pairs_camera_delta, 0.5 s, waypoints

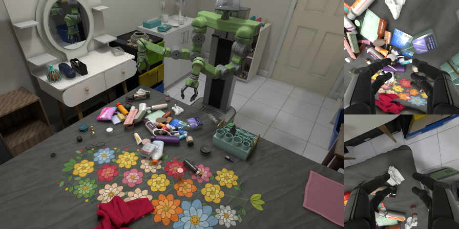R -268 -411 2076, -3 79 61, 82 -33 46, 47, tips 19 -32 146, 18 31 146, -18 32 147, -18 -32 146. L 111 -122 1622, -26 86 44, 96 29 0, 44, tips 18 30 146, 18 -30 147, -18 -30 147, -18 30 147. Base. Camera 1163, 3 -79 -62

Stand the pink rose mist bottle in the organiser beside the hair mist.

R: position x=+0 y=+0 z=+0 rotation rx=+0.4 ry=+0.1 rz=-0.2 thumb thumb_x=+0 thumb_y=+0 thumb_z=+0 index index_x=+0 index_y=+0 index_z=+0 middle middle_x=+0 middle_y=+1 middle_z=+0 ring ring_x=+0 ring_y=+0 ring_z=+0 | L: position x=+0 y=+0 z=+0 rotation rx=+0.1 ry=+0.0 rz=+0.1 grip=+1 index index_x=+0 index_y=+0 index_z=+0 middle middle_x=+0 middle_y=+0 middle_z=+0 ring ring_x=+0 ring_y=+0 ring_z=+0 | base forward=-5 left=+1 turn_left=-1.3
